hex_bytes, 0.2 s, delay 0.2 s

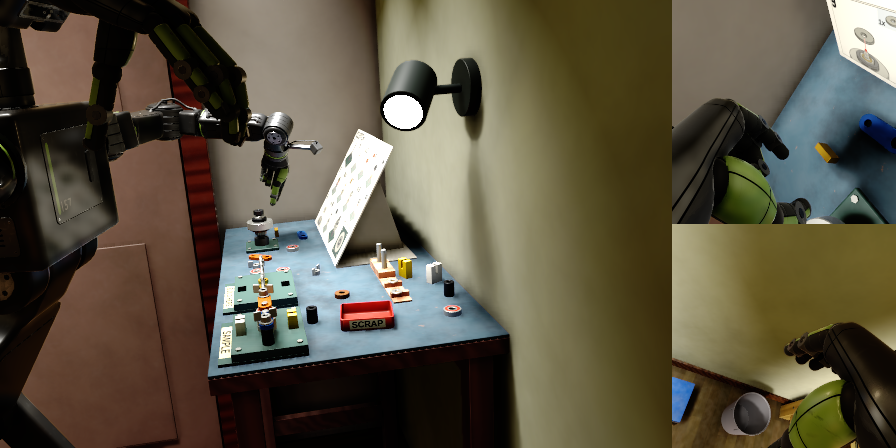R -141 43 483, -1 100 0, 100 1 -6, 96, tips 15 -12 123, 21 106 124, 4 106 125, -13 107 122, -28 104 102. L -192 342 1583, -29 96 -3, -5 -5 -100, 25, tips 15 -19 125, 15 -74 125, 6 -43 74, -10 -40 67, -22 -39 60. Base. Camera 459, -2 26 97, 100 8 0

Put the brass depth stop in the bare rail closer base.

80080080080080080000080080080080080080080080080080080080080080080083A77292E7EF81C764BF6800800800800800800800800800800800800800800800800800800
